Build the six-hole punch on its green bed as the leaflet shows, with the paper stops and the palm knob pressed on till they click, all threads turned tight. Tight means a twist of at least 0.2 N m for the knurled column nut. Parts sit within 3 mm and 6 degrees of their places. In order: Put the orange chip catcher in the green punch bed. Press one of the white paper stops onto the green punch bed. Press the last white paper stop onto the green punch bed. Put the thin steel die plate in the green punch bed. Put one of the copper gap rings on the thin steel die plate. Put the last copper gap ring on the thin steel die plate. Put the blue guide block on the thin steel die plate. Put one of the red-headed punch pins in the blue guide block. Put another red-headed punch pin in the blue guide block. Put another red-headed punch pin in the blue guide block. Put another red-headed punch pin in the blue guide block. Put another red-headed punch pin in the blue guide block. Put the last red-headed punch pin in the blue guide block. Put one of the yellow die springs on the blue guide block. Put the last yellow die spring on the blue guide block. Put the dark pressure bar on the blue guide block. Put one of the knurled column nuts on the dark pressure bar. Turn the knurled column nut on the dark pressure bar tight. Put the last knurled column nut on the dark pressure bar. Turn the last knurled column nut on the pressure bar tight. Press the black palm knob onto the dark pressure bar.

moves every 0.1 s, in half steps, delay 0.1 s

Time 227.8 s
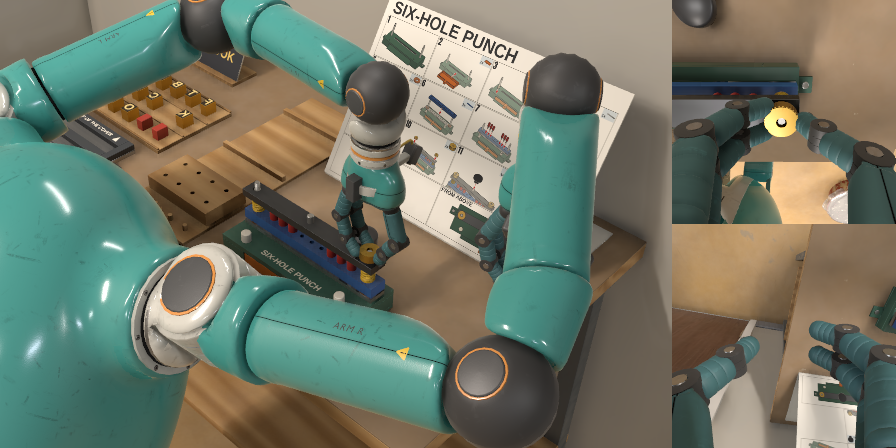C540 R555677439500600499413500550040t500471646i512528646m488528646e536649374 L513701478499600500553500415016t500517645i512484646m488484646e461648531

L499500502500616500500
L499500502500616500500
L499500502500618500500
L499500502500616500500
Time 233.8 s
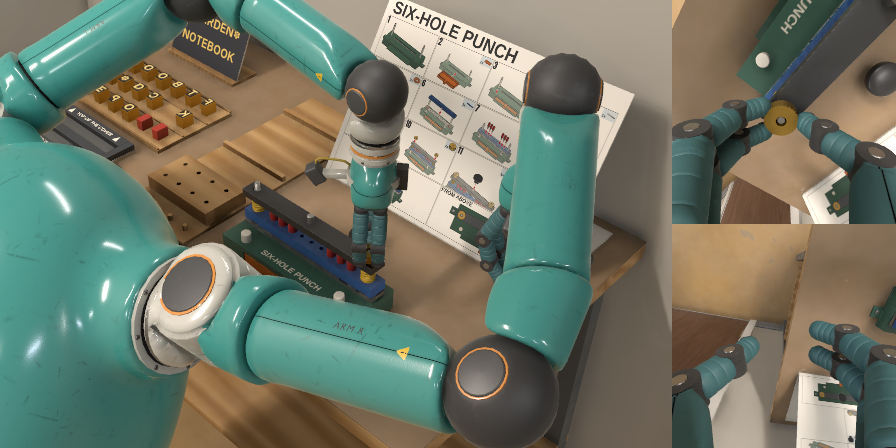C540 R556677439500600499413500550040t500471646i512528646m488528646e536649374 L513701479499600500531500595017t500517645i512482646m488484646e457635527

L500500500500616500500t500487495i500512496m500510496
L498500499500618500500t500487495i500512496
L500500500500616500500
L500500500500616500500
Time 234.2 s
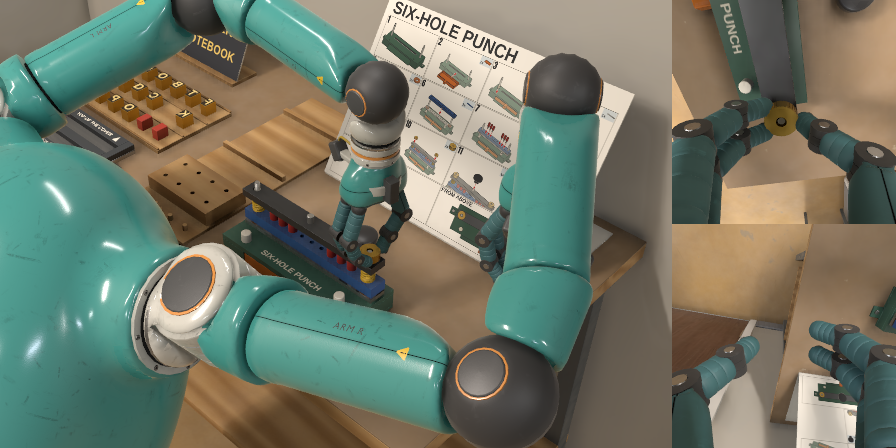C540 R556677439500600499413500550040t500471646i512528646m488528646e536649374 L513702479500600500588500548016t500517645i512483646m488484646e458639529

L500500500501618498500
L500500500501616498500e506514502
L500500500500616500500
L500500500500616500500
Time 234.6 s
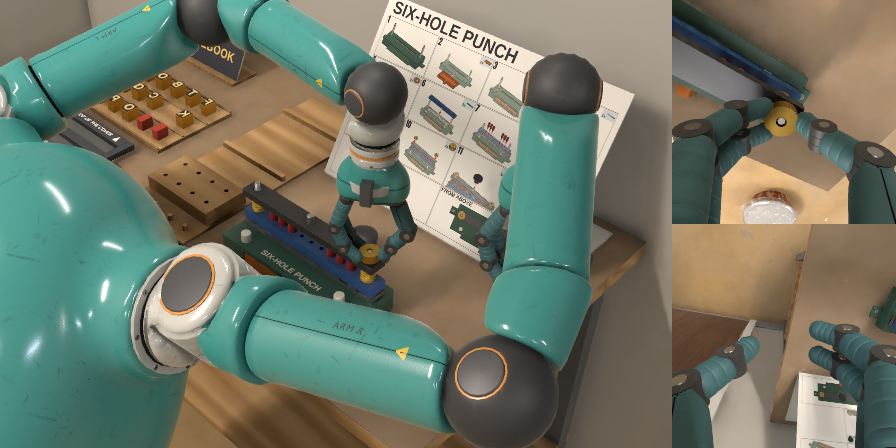C540 R555677439500600499413500550040t500471646i512528646m488528646e536649374 L513702478500600500593500465016t500517645i512483646m488484646e459644530

L499500502500616500500
L499498502501616498500
L500498500501618498500
L499500502500616500500
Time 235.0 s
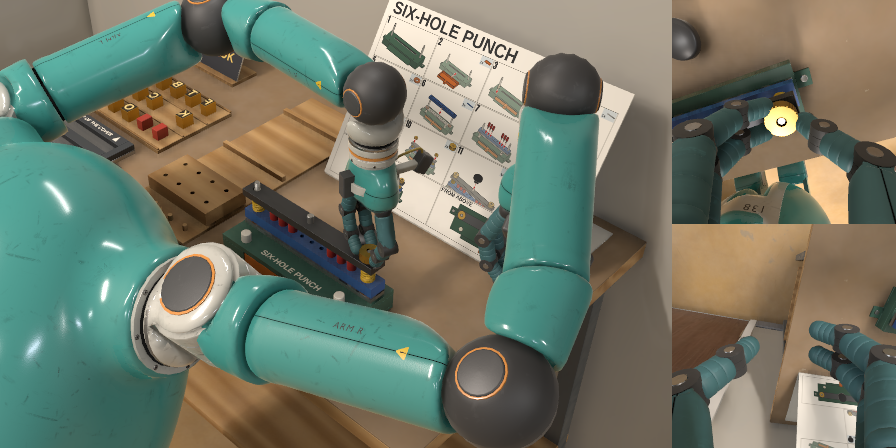C540 R555677439500600499413500550040t500471646i512528646m488528646e536649374 L513702478500600500523500403016t500517645i512483646m488484646e461649532

L500498500500616500500
L500498500500616500500
L500498500500616500500
L499498502500618500500
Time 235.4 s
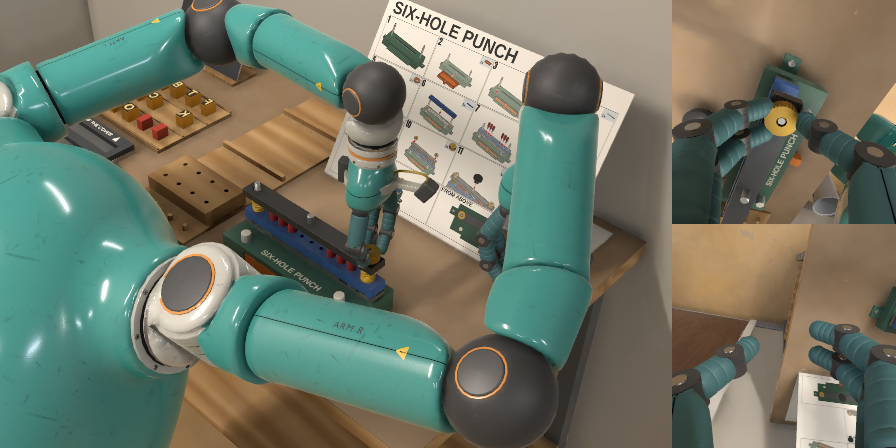C540 R555677439500600499413500550040t500471646i512528646m488528646e536649374 L512702479499600500441499419016t500517645i512483646m488484646e461653532

L500498500500618500500t500489496i500510497m500507498
L500498500501616498500t500491497i500508498m500505499
L500498500500616500500
L500500500500618500500t500489496i500510497m500507498
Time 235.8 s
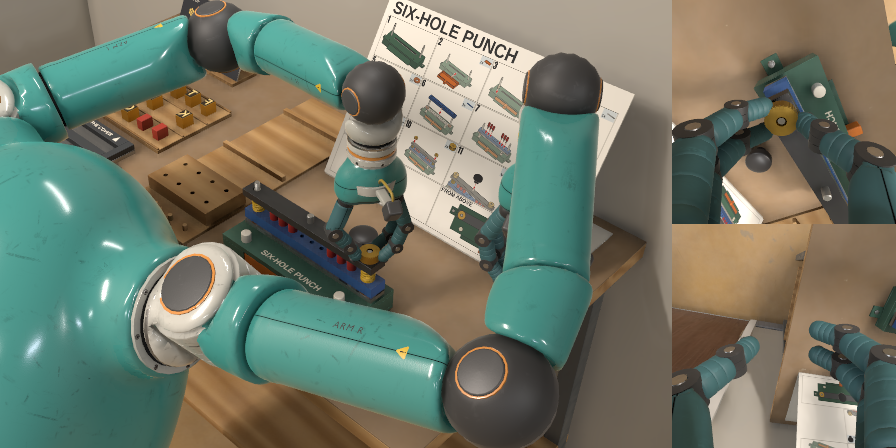C540 R555677439500600499413500550040t500471646i512528646m488528646e536649374 L512702479499600500400499492017t500517645i512483647m488484646e462655532

L500500500500612500500t500488495i500511496m500509497
L500500500500586500500t500486494i500512495m500510496
L500500500500552500500
L498498499500526500500
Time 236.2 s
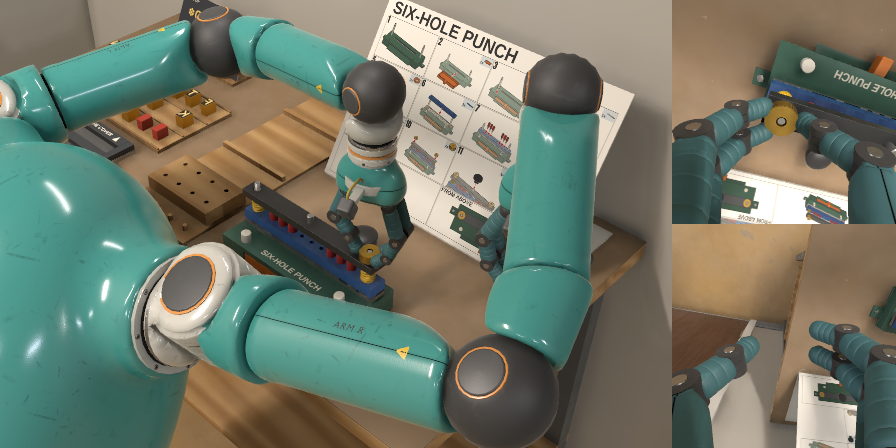C540 R556677439500600499413500550040t500471646i512528646m488528646e536649374 L512702479500600500415500552016t500517645i512483646m488484646e462657533

Lt500489495i500510496m500507497
Lt500488495m500508497
Lt500487495i500512496m500509497
Lt500490496i500509497m500507498
L500498497500496500500t500497499i500503499m500502499
L500498497500490500500t500501500i500499500m500499500
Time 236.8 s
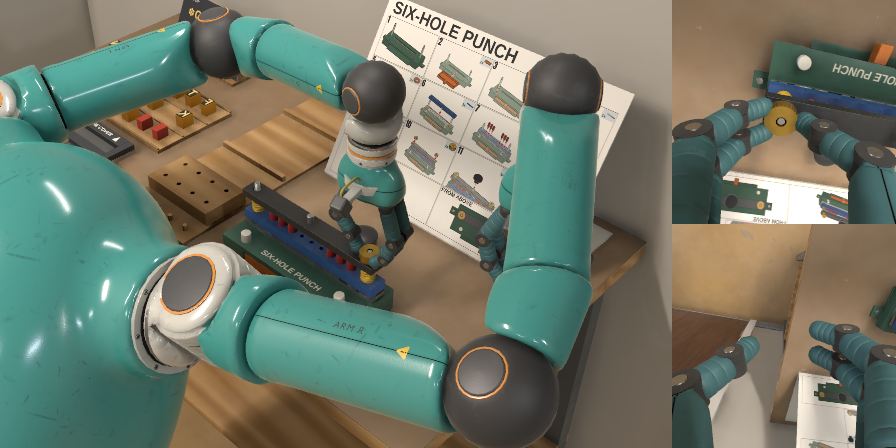C540 R556677439500600499413500550040t500471646i512528646m488528646e536649374 L512702479500600500417500555017t500517645i512483647m488484646e462657532

L500500497500472500500t500502500i500498500m500498500
L500500497500448500500t500503500i500496500m500497500
L501500498500420500500m500497500
L500500500500396500500e498486499
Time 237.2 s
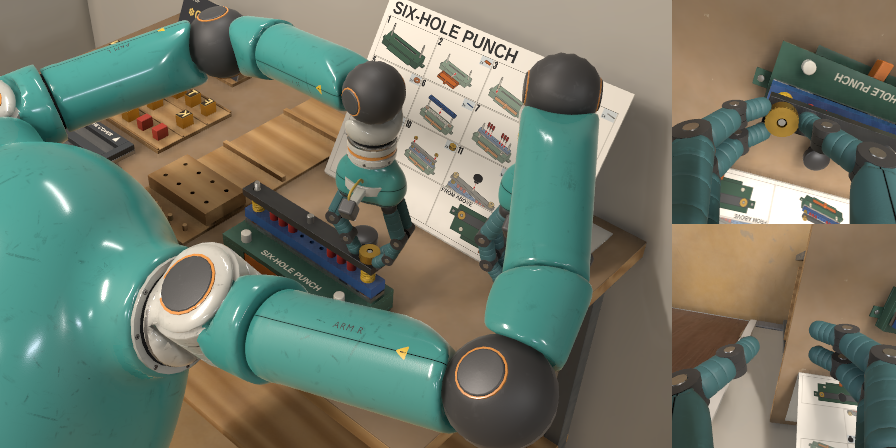C540 R555677439500600499413500550040t500471646i512528646m488528646e536649374 L512702479500600500407500537021t500520645i512481647m488481646e462657532

L500500500500386500500
L500500500500384500500
L500500500500382500500t500501500m500499500
L503498500498382499500
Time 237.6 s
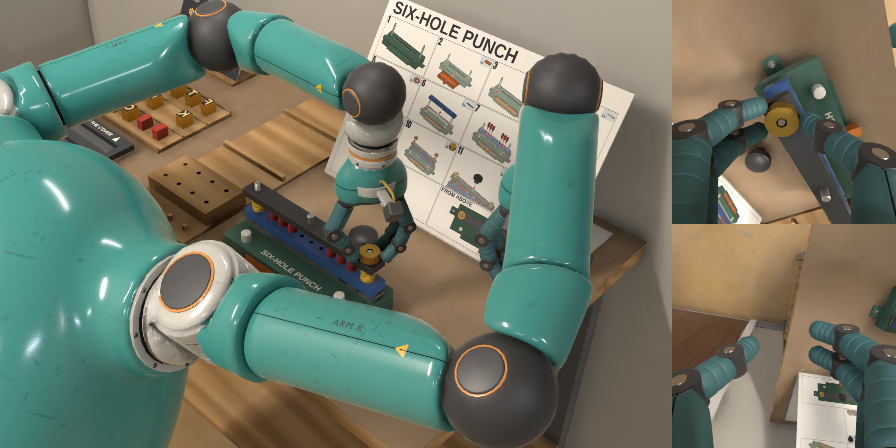C540 R555677439500600499413500550040t500471646i512528646m488528646e536648374 L512702479499600500409499459025t500521645i512479647m488479646e462654532

L501500498498382499500t500501500e494482501
L500500500500382500500t500501500
L500500500500382500500
L503498500500382500500m500499500
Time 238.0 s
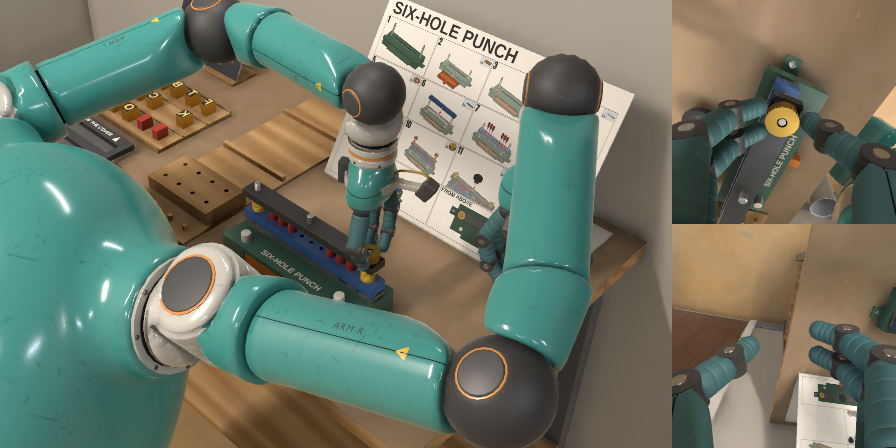C540 R555678439500600499413500550040t500471646i512528646m488528646e536649374 L512702479500600500473500404026t500522645i512479647m488479646e461651532

L502500501500384500500
L502500501500384500500
L502500501500384500500
L500500500500382500500
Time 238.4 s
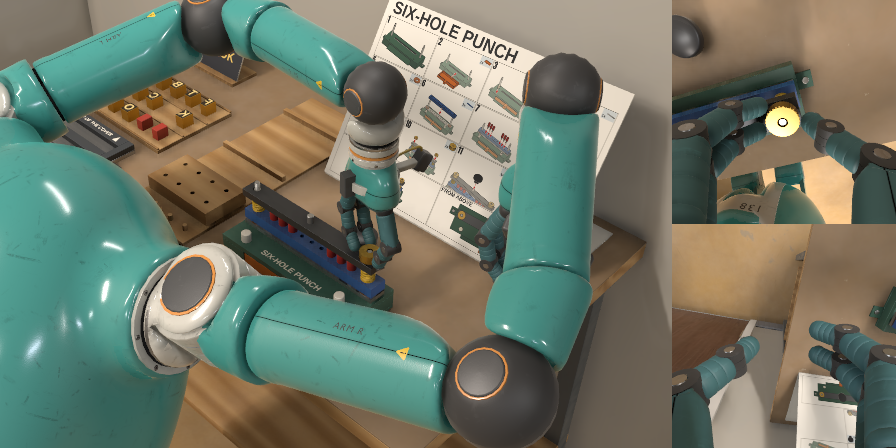C540 R555677439500600499413500550040t500471646i512528646m488528646e536649374 L513702479500600500565500424027t500523645i512479647m488478646e460647531

L502500501500384500500e492472494
L500500503498382499500
L499500502500382500500
L499500502500382500500
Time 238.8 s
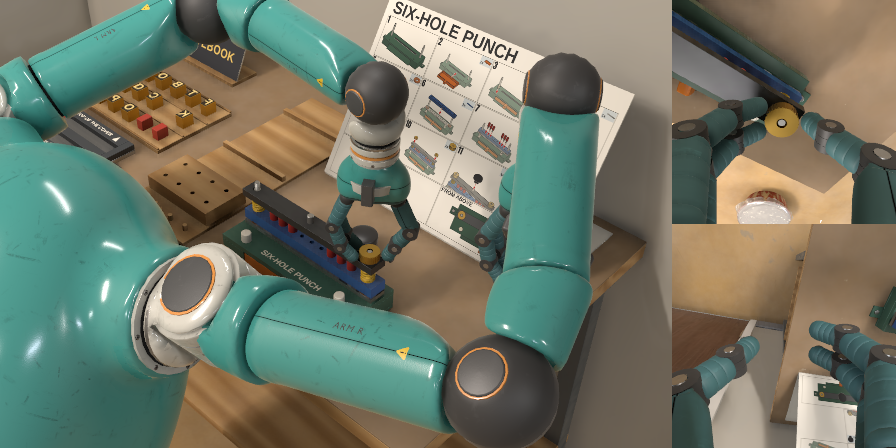C540 R555677439500600499413500550040t500471646i512528646m488528646e536649374 L513701479500600500600500500027t500523645i512479647m488478646e459641530

L500500500500382500500
L499500502500384500500
L499500502500384500500
L499500502500384500500
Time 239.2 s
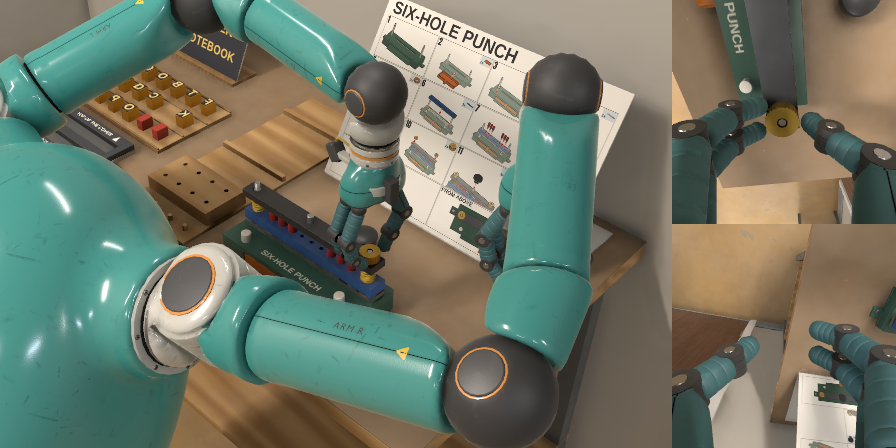C540 R555677439500600499413500550040t500471646i512528646m488528646e536649374 L513702479500600500573500569027t500523645i512479647m488478646e458638529

L498500499500384500500
L498500499500382500500
L498500499500382500500
L500500500500388500500
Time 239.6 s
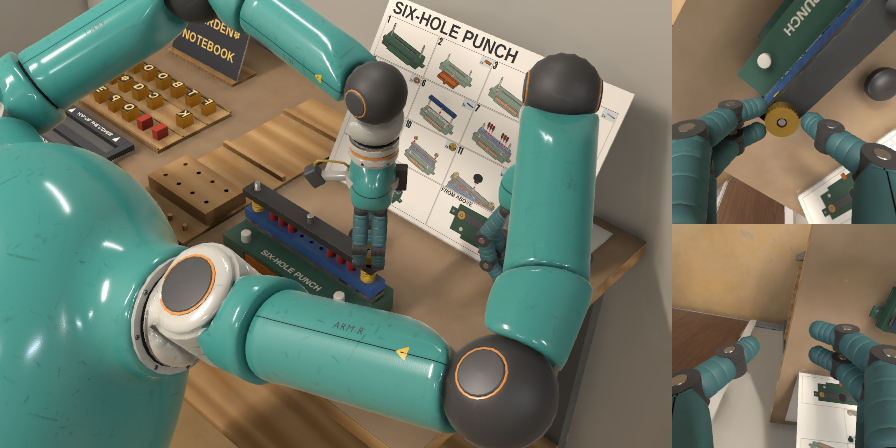C540 R555677439500600499413500550040t500471646i512528646m488528646e536649374 L513702479499600500495500600027t500523645i512479647m488478646e456633526

L500500500500416500500
L499498502500448500500e491480489
L500498500498476499500
L500500500
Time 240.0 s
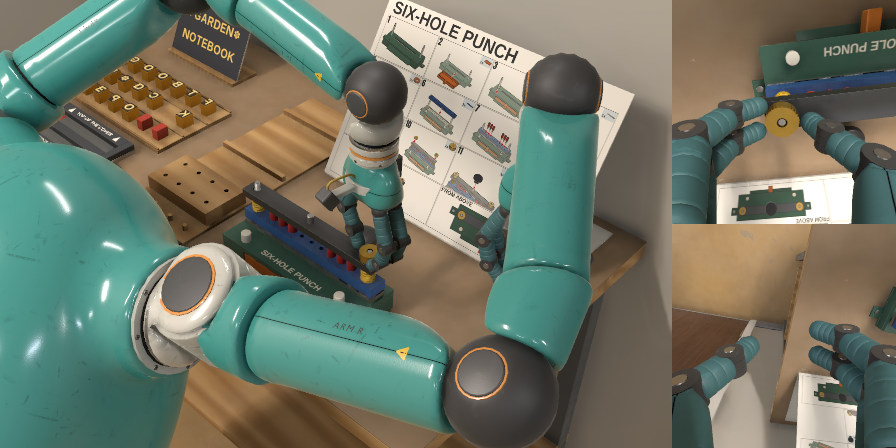C540 R555677439500600499413500550040t500471646i512528646m488528646e536649374 L512701479499600500437499577027t500523645i512479647m488478646e455628523

hold
hold
L500500500500506500500t500496500i500504500m500504500
L499500502502514501500i500505500m500505500
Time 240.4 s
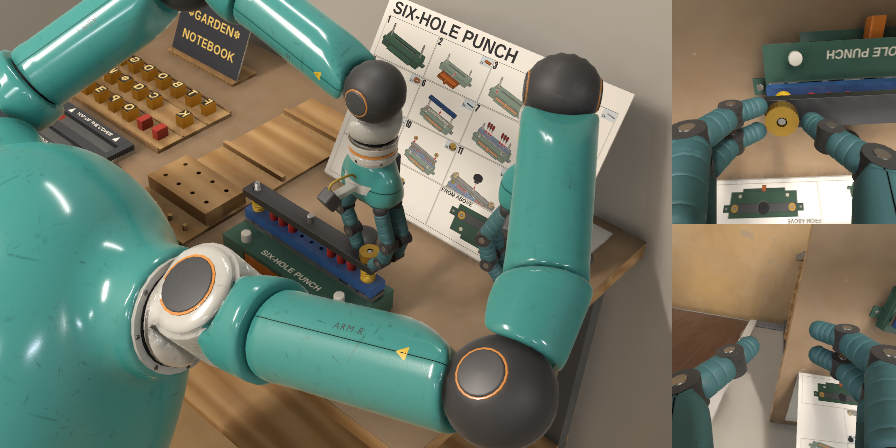C540 R555677439500600499413500550040t500471646i512528646m488528646e536649374 L512701479499600500435500576027t500523645i512479647m488478646e454628523

L499500502502532501500t500496500i500505500
L500500500500552500500t500496500i500501500m500505500
L502500501500580500500t500499500i500502499m500501500
L502500501500602500500t500494498i500506498m500504499
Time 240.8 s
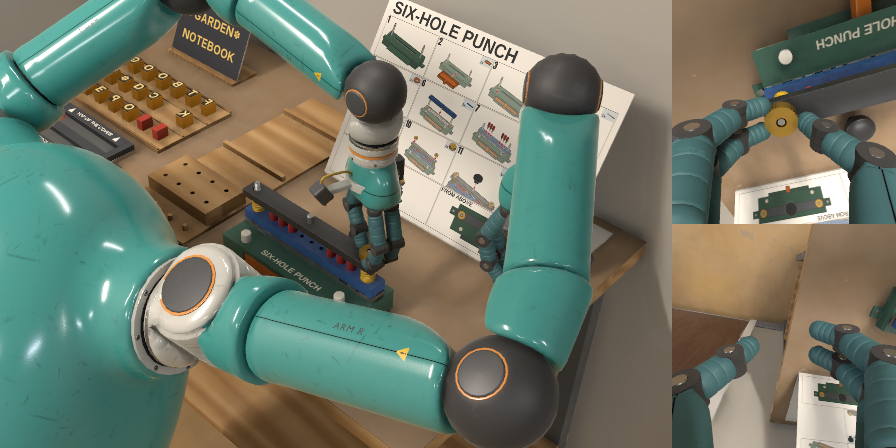C540 R555677439500600499413500550040t500471646i512528646m488528646e536649374 L513701479499600500469500595020t500518646i512481647m488482647e455630525

L500500500500614500500t500490496i500510496m500507497
L500500500500616500500i500510497m500508497
L501500498500616500500t500489496i500510497m500509497
L501500498500618500500t500488495i500510497m500509497
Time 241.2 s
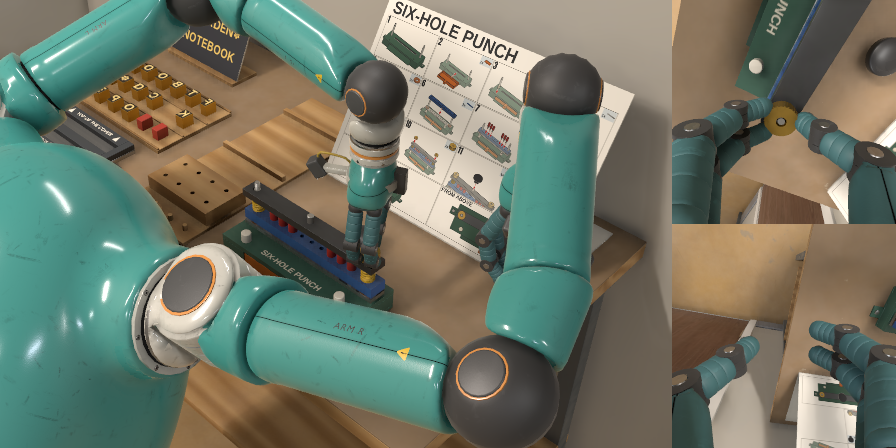C540 R556677439500600499413500550040t500471646i512528646m488528646e536649374 L513702479499600500550500586017t500517645i512483646m488484646e457637528

L500500500500618500500t500487494i500510496m500510496
L500500500500616500500
L500498500501616498500t500487495
L500498500501616498500
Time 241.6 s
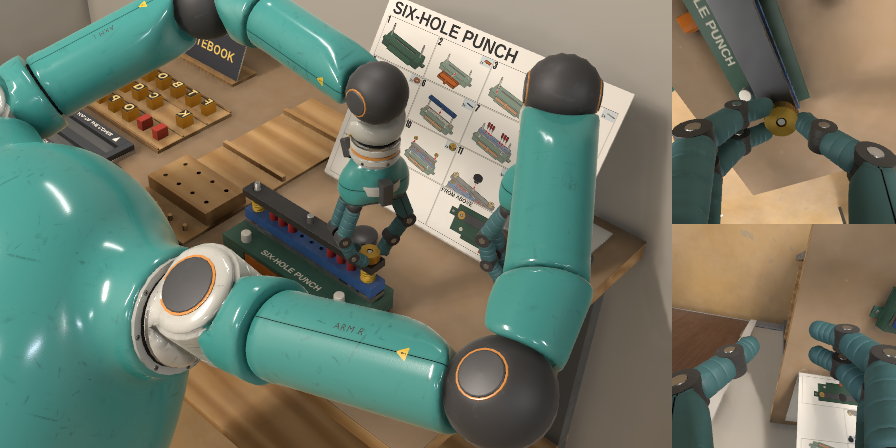C540 R556677439500600499413500550040t500471646i512528646m488528646e536649374 L513702479500600500599500517016t500517645i512484646m488484646e459642530

L498498499500616500500
L498498499500616500500e505516503
L500498500500616500500
L498498499500618500500
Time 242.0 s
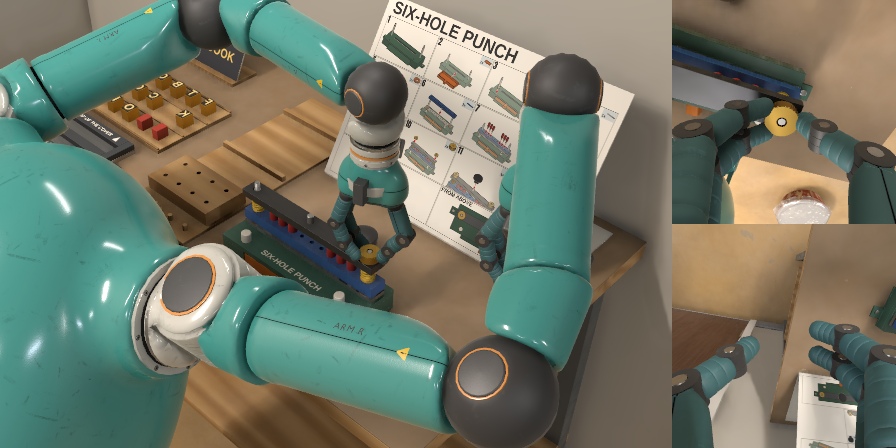C540 R556677439500600499413500550040t500471646i512528646m488528646e536649374 L513702478500600500577500436016t500517645i512484646m488484646e460646531

L498498499500616500500
L498498499500618500500
L500498500500616500500
L499498502500616500500
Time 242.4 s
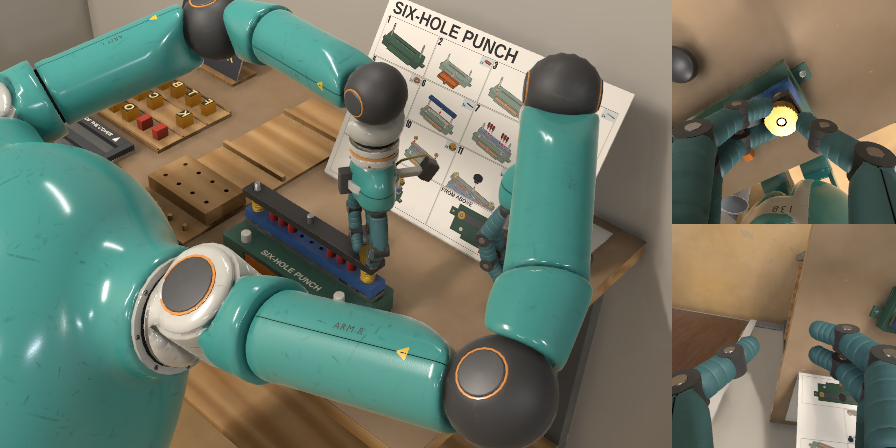C540 R556677439500600499413500550040t500471646i512528646m488528646e536649374 L513702478499600500512500401016t500517645i512484646m488484646e461649531

L499498502500616500500
L499498502501616498500
L499498502500618500500
L499498502500618500500
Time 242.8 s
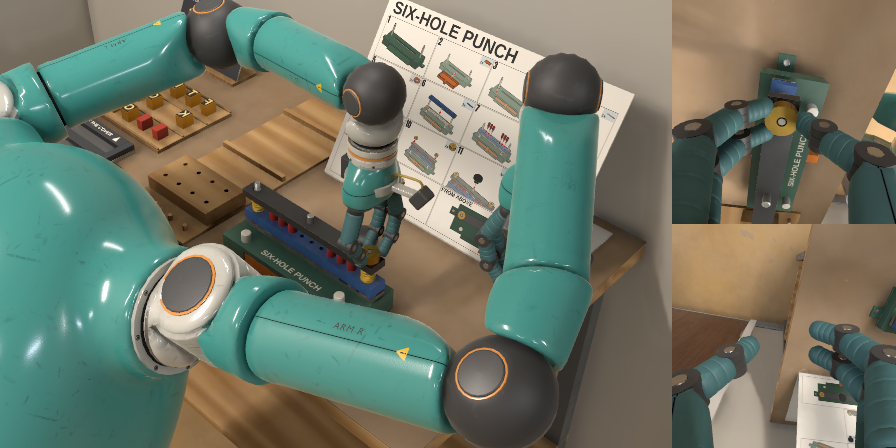C540 R555677439500600499413500550040t500471646i512528646m488528646e536649374 L512702479499600500425499434016t500517645i512484646m488484646e462654532

L499498502500616500500
L499498502500616500500
L500498500500618500500
L500498500500610500500
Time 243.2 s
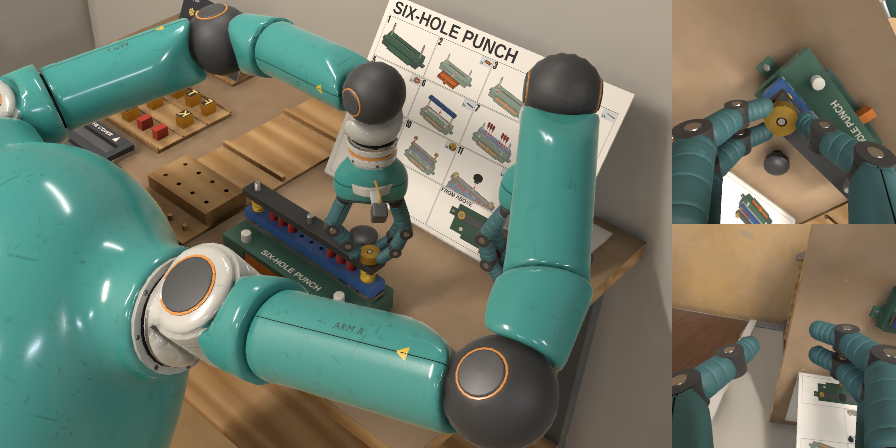C540 R556677439500600499413500550040t500471646i512528646m488528646e536649374 L512702479499600500401499514016t500517645i512483646m488484646e462656532

L500498500500586500500
L500498500500552500500
L500498500500526500500
hold
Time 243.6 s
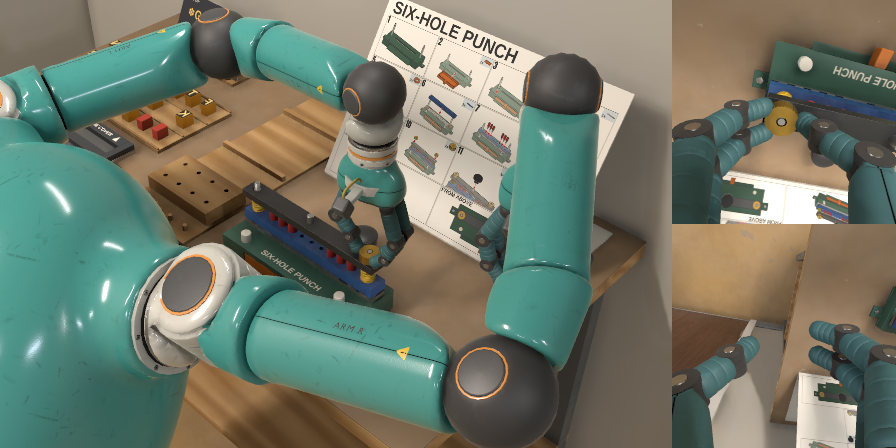C540 R556677439500600499413500550040t500471646i512528646m488528646e536649374 L512702479499600500416499555016t500517645i512483646m488484646e462657532

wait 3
L498496499
hold
hold
L498496499500496500500t500493498i500505499m500505499
L500496497500490500500t500501500i500501500m500501500
